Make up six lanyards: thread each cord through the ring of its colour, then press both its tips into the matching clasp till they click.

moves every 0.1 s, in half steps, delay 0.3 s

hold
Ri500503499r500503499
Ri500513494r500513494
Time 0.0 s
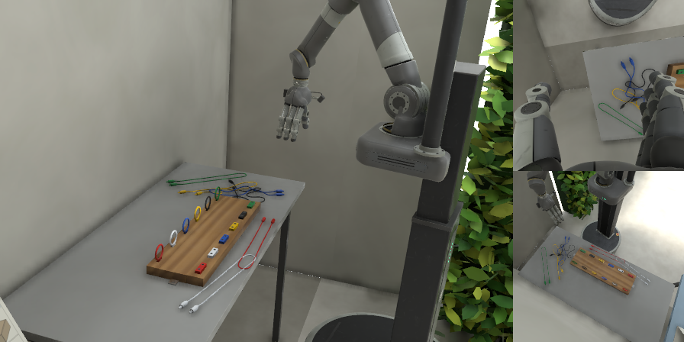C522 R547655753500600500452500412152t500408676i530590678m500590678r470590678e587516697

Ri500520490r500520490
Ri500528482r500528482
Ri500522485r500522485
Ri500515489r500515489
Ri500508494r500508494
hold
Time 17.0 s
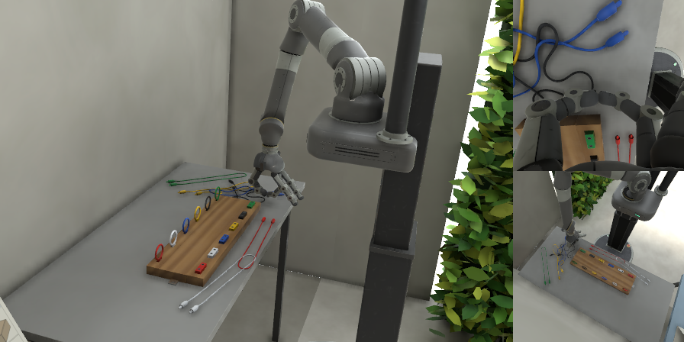C522 R521706707500600500590500457000t500488659i530625657m500508661r470625657e543541698

R502496499498500500500t500519485i500493506m500469475r500493506
Rt500515489i500492506m500475481r500492506
Rt500511492i500492506m500480486r500492506
R498502500t500508493m500484488
R496504501t500503495i500500501m500491492r500500501
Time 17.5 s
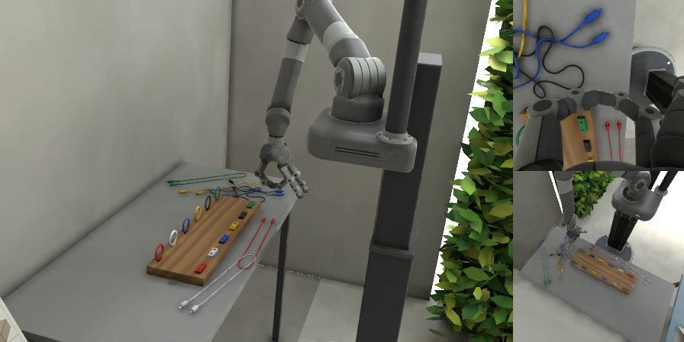C522 R525699706500600500591500458000t500491657i530619661m500507659r470619661e548534696

R493504504t500492499i500508494m500506498r500508494
R488508507t500485501i500512490m500516501r500512490
R486512509t500485502i500511491m500517503r500511491
R482514508t500490502m500512503
R479514509t500496501m500504501
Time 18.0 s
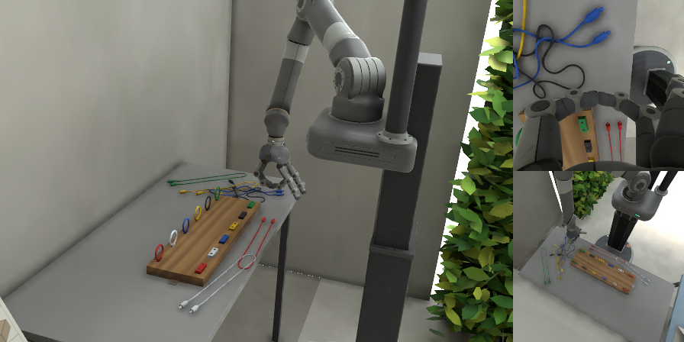C522 R525699706500600500591500458000t500489656i530612667m500507658r470612667e548535696

R481514510t500500501
R484514508t500501500m500499500
R486510507t500502500
R491506504m500498500
Rt500502500
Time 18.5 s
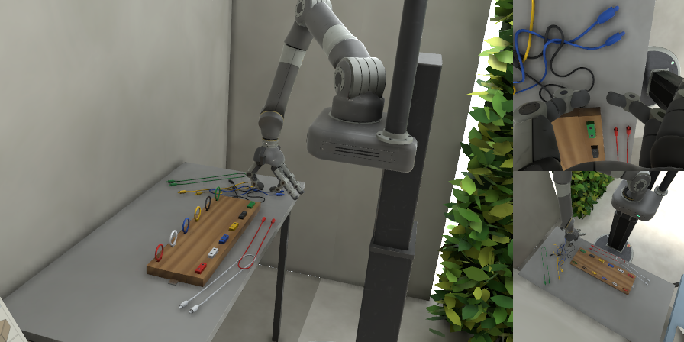C522 R520703708500600499591500457024t500475658i530625657m500522660r470625657e547539698

R500500500
hold
hold
R500510500t500501500m500499500
R500522500500498500500
R502532500
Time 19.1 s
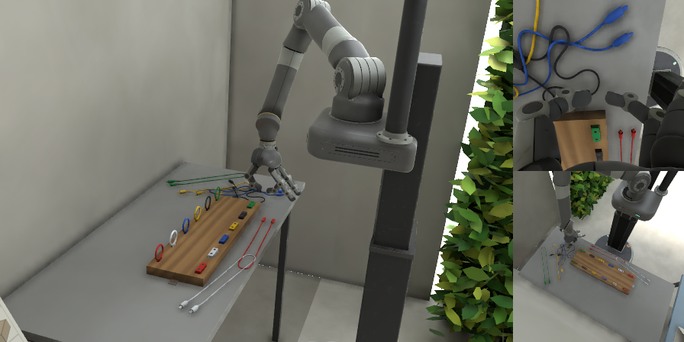C522 R518705709500600500591500457020t500477657i530625657m500520660r470625657e546541699

R501538502
R502534500
R500524500t500504500m500496500
R500516500502500500500m500495500
R500510500t500504500m500495500
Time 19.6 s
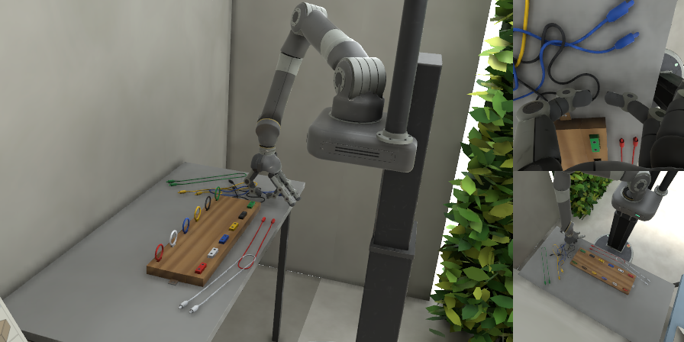C522 R518710710500600499591500458018t500478658i530625657m500520660r470625657e544547700

Rt500503500m500496500
Rt500503501m500496501
Rt500503501m500496501
Rt500503501m500496501
Rt500504500m500496500
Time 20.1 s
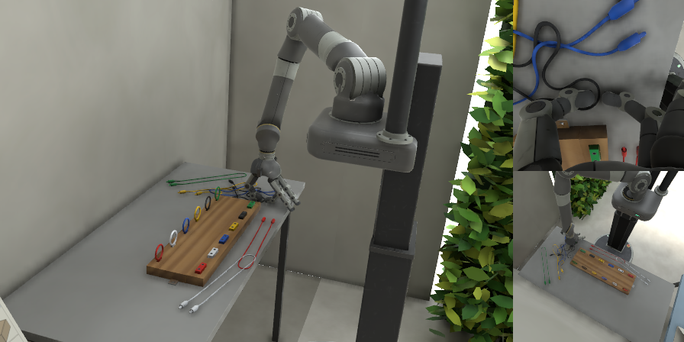C522 R518715710500600500591500458009t500482657i530625657m500514659r470625657e541550700

R500506498t500504500m500496500
Rt500504500m500496500
Rt500503501m500496501
Rt500503501m500496501
R502504499t500504501m500496501
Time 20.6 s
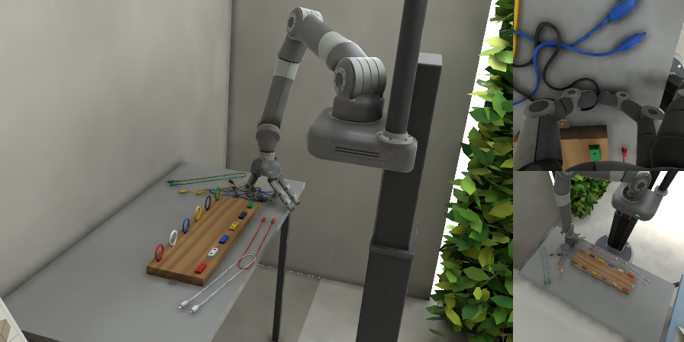C522 R518715710500600500591500458000t500486657i530625657m500509659r470625657e541550700

R502500499m500495500
R502492499t500505497i500499501m500492495r500499501
R510474494t500515490i500496503m500477483r500496503
R517456490t500524482i500493506m500465469r500493506
R526442488t500526479i500492507m500462464r500492507
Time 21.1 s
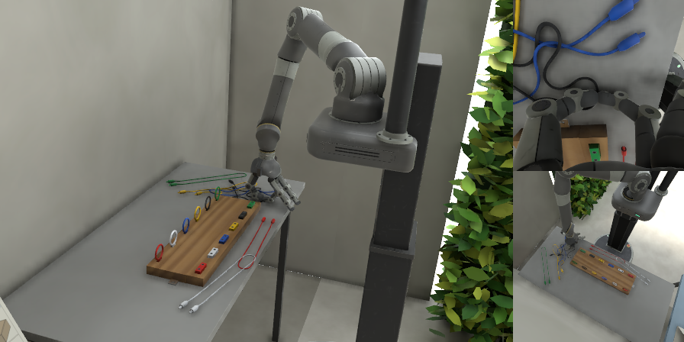C522 R518714710500600500591500458000t500488659i530625657m500507662r470625657e541550700

R530440485i500492506m500462465r500492506
R526452486i500492506r500492506
R517468490i500492506r500492506
R507486496i500492505r500492505
R502496499i500492505r500492505
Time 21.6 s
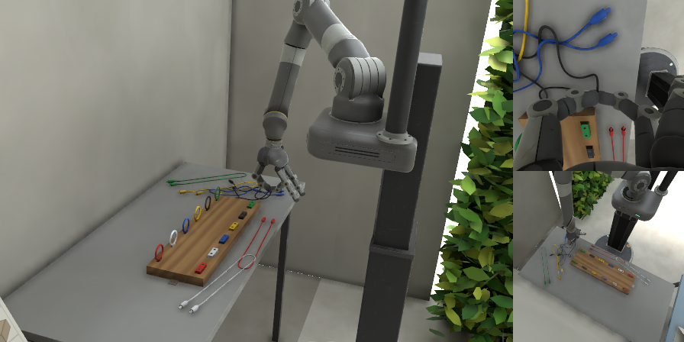C522 R524701707500600501591500458000t500490659i530615665m500507661r470615665e545537697

Ri500496502r500496502
Ri500495503r500495503
Ri500495503r500495503
hold
hold
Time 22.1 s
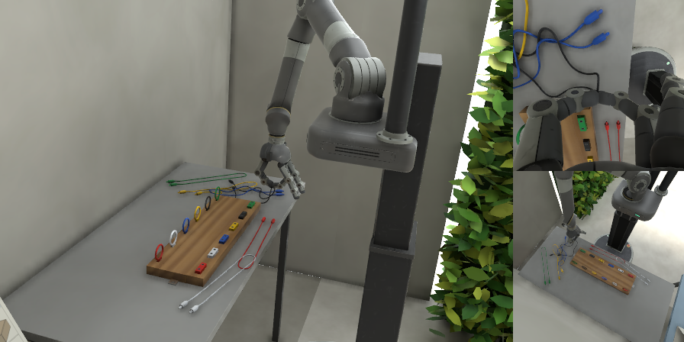C522 R525698706500600500591500458000t500490659i530605672m500507661r470605672e548533696

hold
hold
hold
hold
hold
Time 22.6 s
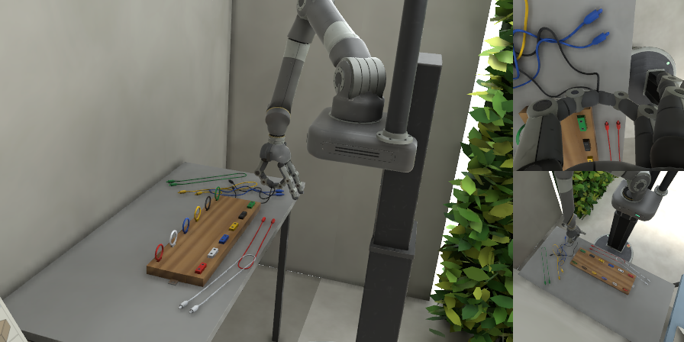C522 R525698706500600500591500458000t500490659i530600674m500507661r470600674e548533696

hold
hold
hold
hold
hold
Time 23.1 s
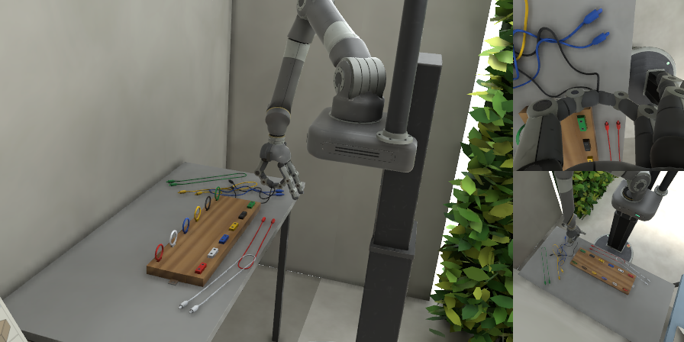C522 R525698706500600500591500458000t500490659i530600674m500507661r470600674e548533696

hold
hold
hold
hold
hold
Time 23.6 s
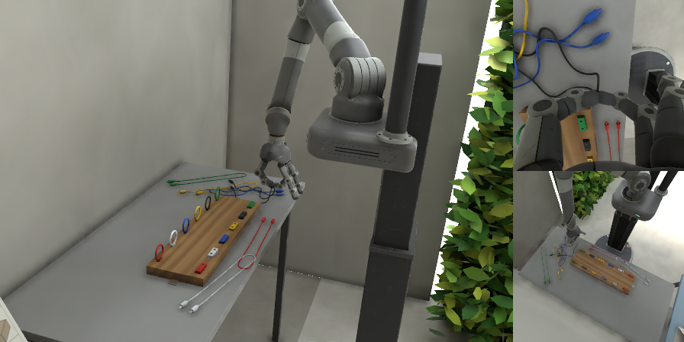C522 R525698706500600500591500458000t500490659i530600674m500507661r470600674e548533696

R500494500500502500500
R500486498500504500500
R503470495500508500500
R506454493500512500500
R506436493500516500500
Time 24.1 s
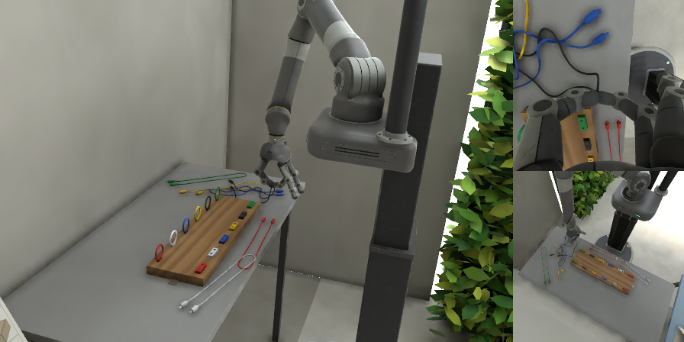C522 R525697706500600500590500457000t500490659i530600674m500507661r470600674e548533696

R507420489500522500500
R507406487498526500500
R505398487498528500500
R501396486498528500500
R493396486498528500500
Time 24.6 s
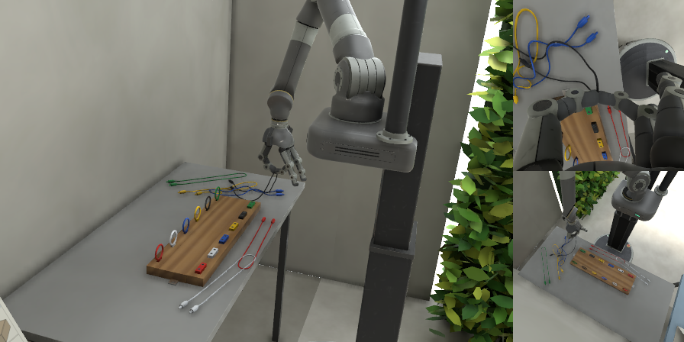C522 R527683704500600501584500446000t500490659i530600674m500507661r470600674e555520690

R486396489498528500500e551440440
R480396489500528500500e542446436
R474398490498528500500e524450432
R465398490498530501500e510454430
R457398490498530501500e502458431
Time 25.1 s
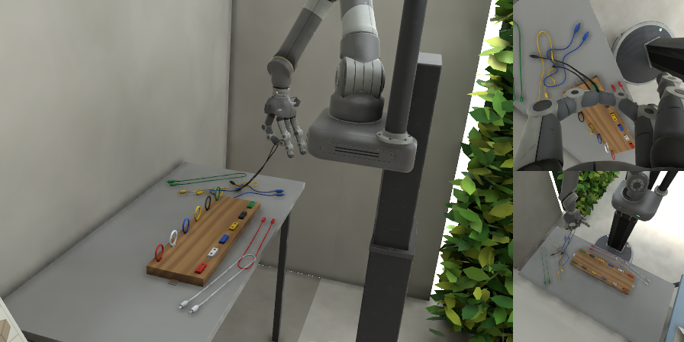C522 R525651700500600501564500423000t500490659i530600674m500507661r470600674e570500674

R455402489498528500500e495466435
R455404491498528500500
R452406493498528500500
R454416493500524502500
R460426495500522502500
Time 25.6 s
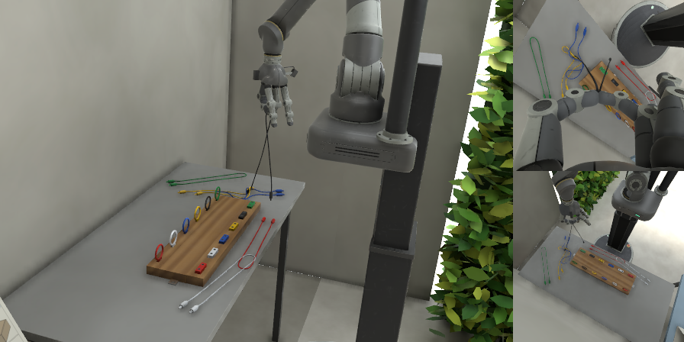C522 R517626697500600500543500410000t500490659i530600674m500507661r470600674e572487654

R470442495498518500500
R478458497498512500500
R486474499500508500500
R492486500500504500500
R496494501
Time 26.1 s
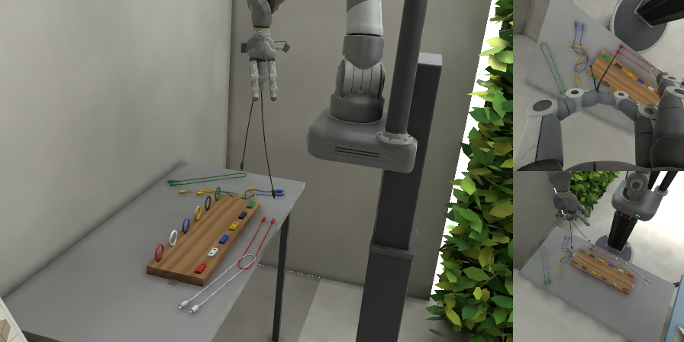C522 R506603695500600500521500402000t500490659i530600674m500507661r470600674e569482641

hold
R500500500
hold
hold
hold
